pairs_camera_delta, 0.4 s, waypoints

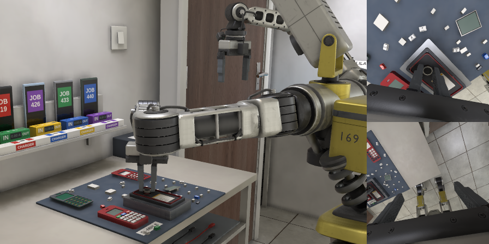R 166 -147 1374, -2 98 21, 73 -13 67, 110. L -99 177 1141, -2 98 21, 100 3 -2, 21. Base. Camera 466, 2 -98 -20

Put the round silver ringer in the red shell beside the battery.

L: position x=-1 y=+3 z=-1 grip=-2
